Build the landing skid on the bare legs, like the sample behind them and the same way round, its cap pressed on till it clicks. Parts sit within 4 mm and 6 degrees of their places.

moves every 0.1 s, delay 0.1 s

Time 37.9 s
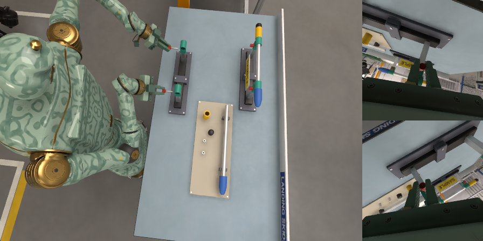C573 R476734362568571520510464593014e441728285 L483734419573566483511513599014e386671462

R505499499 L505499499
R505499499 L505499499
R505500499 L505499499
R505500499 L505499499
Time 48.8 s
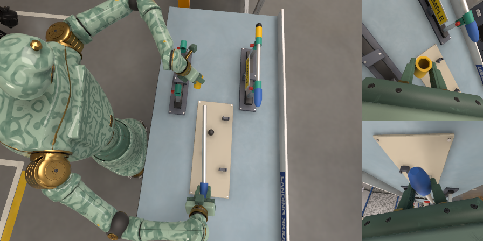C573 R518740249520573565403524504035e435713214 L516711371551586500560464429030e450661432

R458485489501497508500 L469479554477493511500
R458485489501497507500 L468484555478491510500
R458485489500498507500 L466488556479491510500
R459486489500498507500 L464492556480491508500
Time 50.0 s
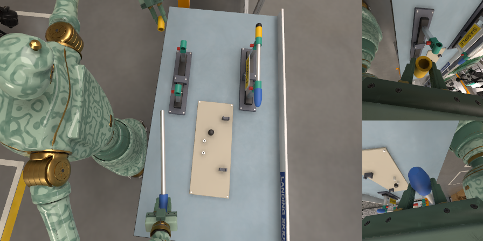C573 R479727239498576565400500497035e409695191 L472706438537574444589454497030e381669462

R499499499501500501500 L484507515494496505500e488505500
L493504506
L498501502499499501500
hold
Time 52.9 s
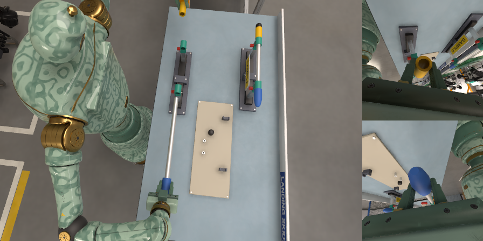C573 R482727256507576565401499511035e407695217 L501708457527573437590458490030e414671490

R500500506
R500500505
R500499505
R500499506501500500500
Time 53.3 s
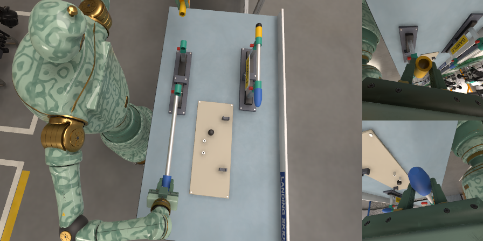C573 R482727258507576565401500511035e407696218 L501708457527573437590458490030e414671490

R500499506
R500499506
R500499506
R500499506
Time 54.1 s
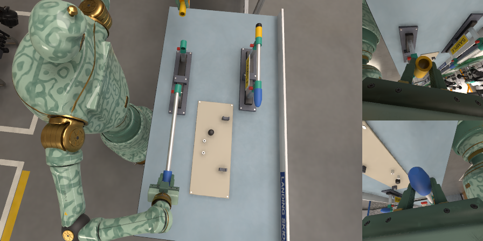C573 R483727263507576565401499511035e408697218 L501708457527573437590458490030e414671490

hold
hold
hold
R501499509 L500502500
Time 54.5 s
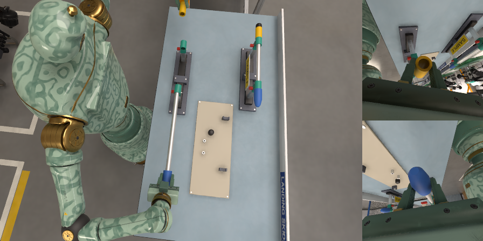C573 R483727263507576565401499511035e408697218 L501708457527573437590458490030e414671490

R502499520 L501505499
R503499534 L502510499
R504499545501500500500 L503514499
R505499551e522521514 L504518499
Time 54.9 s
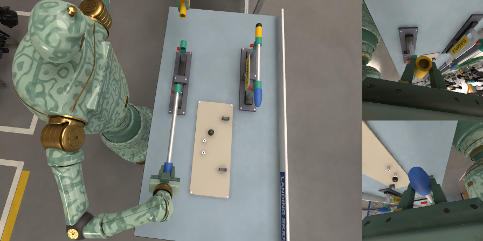C573 R484727278507576564401499512035e413701220 L502713456527573437590458490030e415671490

R506499554e525523517 L505520498499500500500
R506499554e528521519 L505521498
R506498554e530519521 L505521498
R506498553e530518524 L504519498
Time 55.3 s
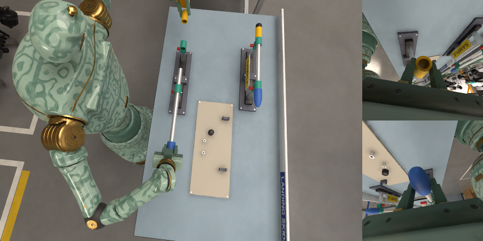C573 R487727301507576564401499511035e425710228 L505722455526572436590458490030e418671489

R505499550e529516525 L503516499
R504499539e522512521 L502511499
R503498527 L501507499
R501498513
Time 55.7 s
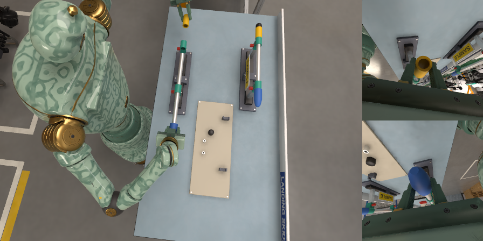C573 R489727316507576564401499511035e435715237 L506726455527572436590458491030e420671489

R500499504
hold
L500499500499500500500
L500500500
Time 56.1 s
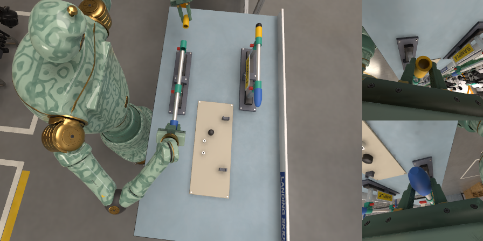C573 R489727316507576565401499511035e436715237 L506726455527572436590458491030e421671489

hold
R500499500501501500500
R499499502
R498499505
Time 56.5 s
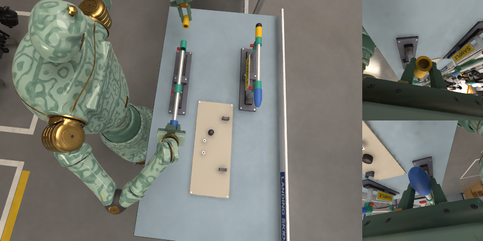C573 R489727317507576565401499511035e436715237 L506726455527572436590458491030e421671489

R499499508
R500499509
R500499509
R500499509
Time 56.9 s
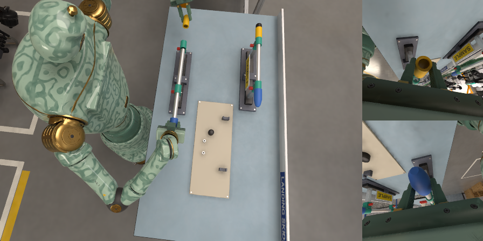C573 R489727320507576565401499512035e437716239 L506727455527572436590458491030e421671489

R500499510
R501499511
R502499516
R502499523
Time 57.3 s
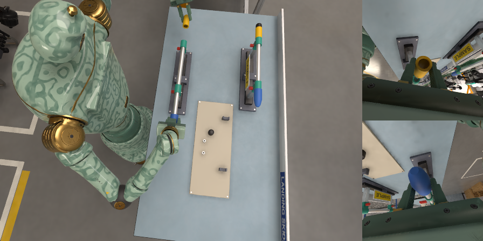C573 R489727325507576565401499512035e441716242 L506726455527572436590458491030e421671489

R503499531e518507524
R504498537e521507529
R504498538e519506530
R503498536e517504529
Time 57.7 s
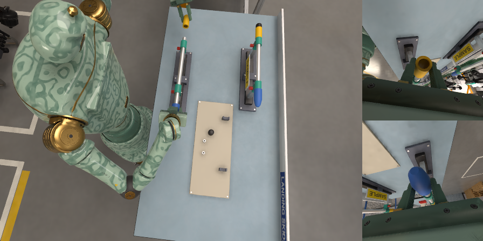C573 R491727340507576564401499512035e449719253 L506726455527572436590458491030e421671489

R502499529e513503525
R502499521e509502518
R501499512e505501511
R500499507e502501507
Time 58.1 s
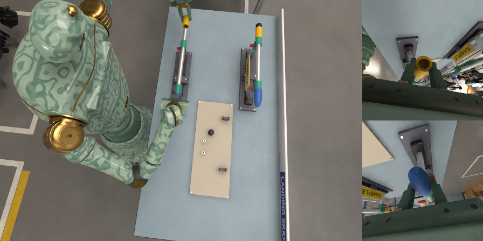C573 R492727350507576564401499511035e453720261 L506727455527572435590458491030e421671489

R500499503e500501504
Re500501503
R500499503
hold
hold
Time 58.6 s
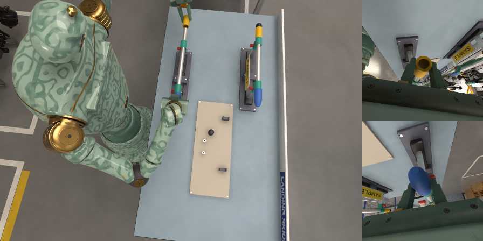C573 R492727350507576564401499511035e454720261 L506726455527572436590458491030e421671489

L500499499
L500498496501499500500
L500498493
L499499491
L499500491
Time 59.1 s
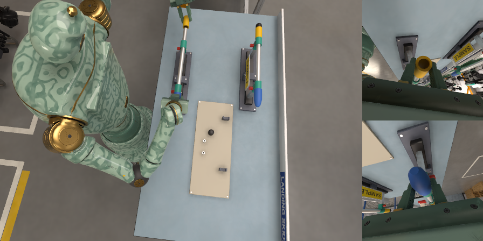C573 R492727350507576564401499511035e454720261 L506726452527572437591458491030e420671489

L499500491
L499500489
L499500486
L498499481
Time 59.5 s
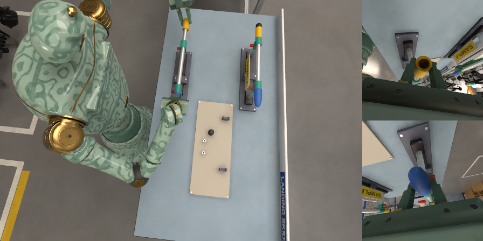C573 R492727350507576564401499511035e454720261 L505726448527572437591458491030e420671489

L498499475
L497499472
L497499473
L498499479
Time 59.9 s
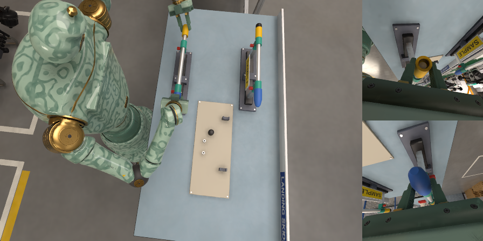C573 R492727350507576565401499511035e453720261 L504726437527573437591458491030e421671489

L499499488
L500499495
L500500499499500499500
hold
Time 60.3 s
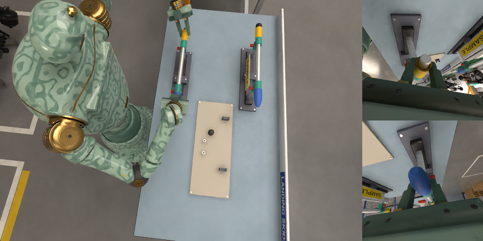C573 R492727350507576565401499511035e453720261 L503726432527573437591459491030e422671489

hold
L500499501500500500520
hold
hold
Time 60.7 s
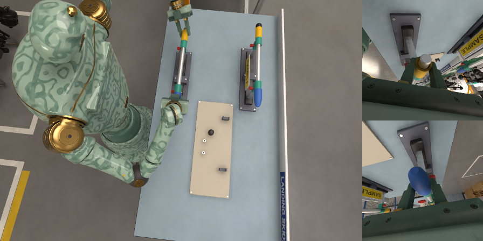C573 R492726350507576564401499511035e454720261 L504726432527572436590458491049e422671489

hold
hold
L499498503
L498495506
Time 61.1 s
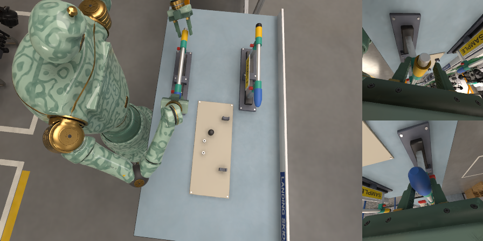C573 R492726350507576564401499511035e454720261 L503725433527572436590458491050e421671489

L496489511
L493482516
L494480508498497504500
L498481492496492510500
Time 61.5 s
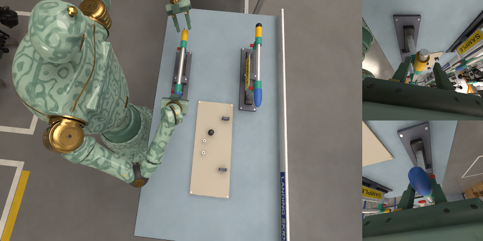C573 R492726350507576564401500511035e454720261 L501718436527572436592461495050e417670490

L502484474493488516500
L505486461491485520500
L506488455490483522500
L507490452491482522500
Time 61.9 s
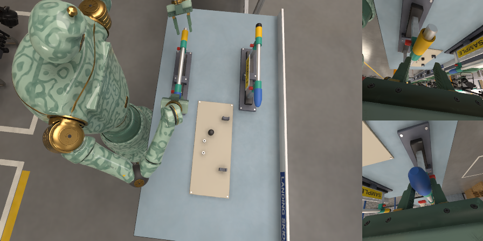C573 R492726350507576564401500511035e454720261 L503712422521571433598486516050e426670489

L508492452491482523500
L508493451491482523500
L509495452492481524500e538497489
L510499454492480525500e538495486
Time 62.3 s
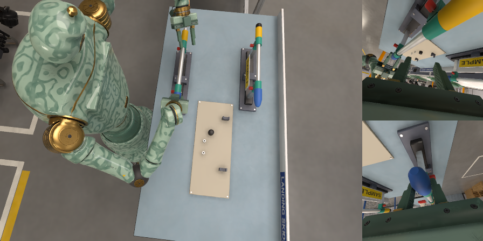C573 R492726350507576564401500511035e454719262 L506710398514569429586528544050e441670485

L512502456492478526500e538496483
L513506457493477527500e538497481
L514509458493476528500
L515511460493474528500
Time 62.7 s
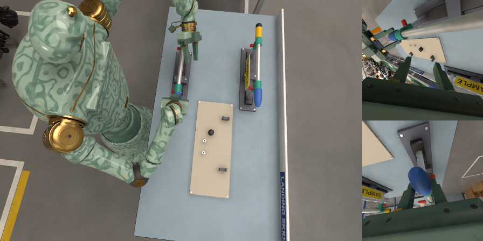C573 R492726350507576564401499511035e454720261 L511712382510567427555558561050e458668476

L516514461494473529500
L516518463494473530500
L517521464493472530500
L518523466494471530500
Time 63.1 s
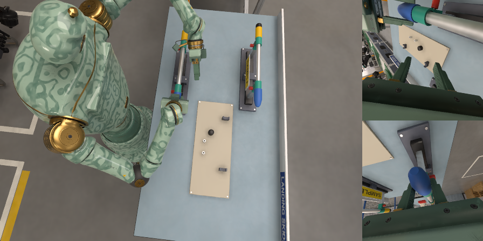C573 R492726350507576564401499511035e454720261 L518719365510565425499575566050e472668464

L519524467494470531500e527497466
L519525467493470532500e525498464
L519526468493469532500e523502462
L518526468493469533500e521506461
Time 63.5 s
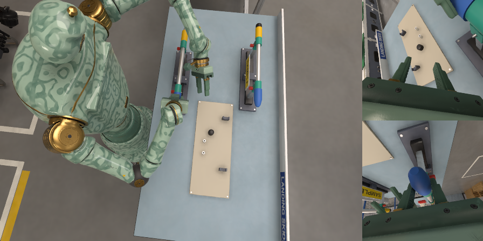C573 R492726350507576564401500511035e454719262 L526730350512564424439565545050e483668448

L517525469493470533500e518512462
L516524470493470533500e513519467
L513521473493471532500e509522472
L509519477494474530500e506519475
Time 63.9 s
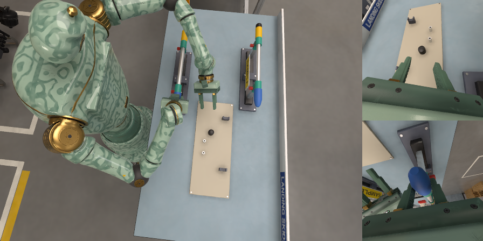C573 R492726350507576564401499511035e454720262 L532740336513563423404527506050e489676434

L506514483495479524500e503514482
L503509489496485516500
L502504496498492509500
L501501500499497504500
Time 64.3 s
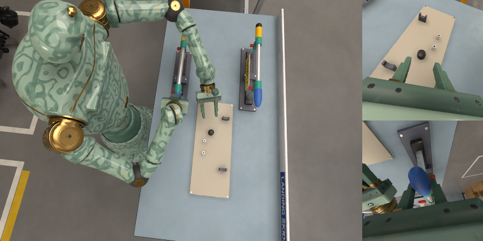C573 R492726350507576564401499511035e454719262 L533744331513562423401500484050e490680428

hold
hold
hold
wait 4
L501505496
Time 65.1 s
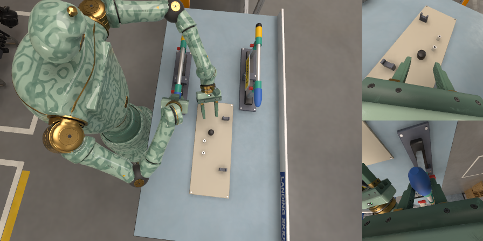C573 R492726350507576564401499511035e454719262 L533744331513562422401500483050e490680428

L502511490
L503519482
L503524477499499501500
L504527474
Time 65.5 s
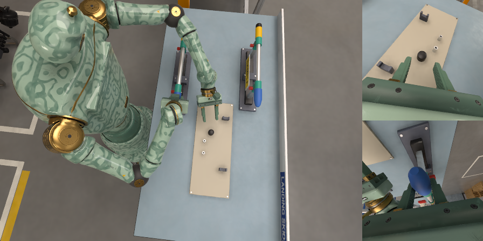C573 R492726350507576564401499511035e454719262 L535750325513562422401499483050e490687420

L504526475
L503521480e493525473
L502515486e494518481
L501508493e497509489
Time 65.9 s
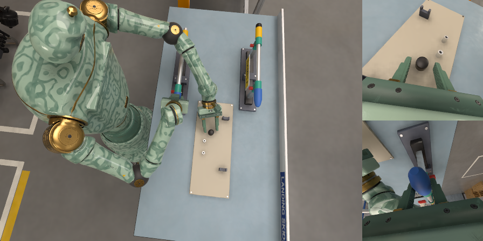C573 R492726350507576564401499511035e454719262 L536760315513561422401498483050e487698408

L500503498e499502496
hold
hold
L500500501500500500460
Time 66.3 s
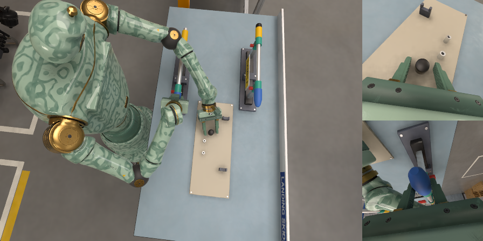C573 R492726350507576564401500511035e454719262 L536761314513561422402499482050e487698407

L500499501500500500460
L500499501500500500460
L500499501500500500490
L500499501500500500490
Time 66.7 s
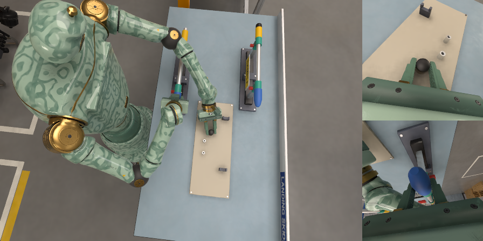C573 R492726350507576564401499511035e454720262 L536761314513561422402499482029e487698407

L500496500500500500490
L500491501
L500485504500501499500
L500481509502503495500
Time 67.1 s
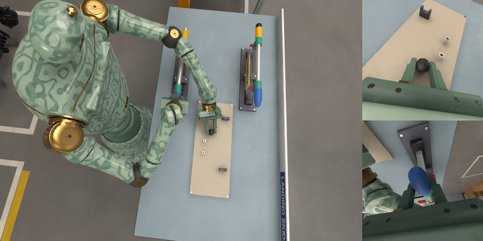C573 R492726350507576564401499511035e454720262 L537757315513561422401500483029e488695409

L499478527505511486500
L499476546509519477500
L498477557511523472500
L497478558512525471500
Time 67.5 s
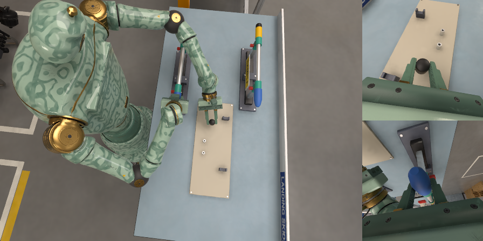C573 R492726350507576564401499511035e454720261 L536748331516566426405530506029e490684426

L497479558512526472500
L498480558512526473500
L498481558512526474500
L497482557513527475500e480489541
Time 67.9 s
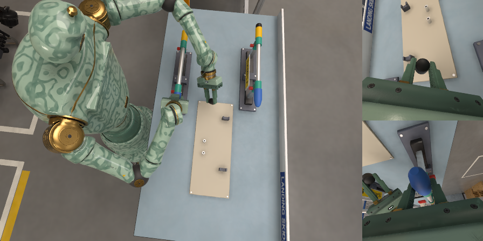C573 R492726350507576564401499511035e454720261 L535739358518572433438561549029e484679446

L497483556512527476500e479490537
L497484555511527476500
L495485555511526477500
L494486554511526478500
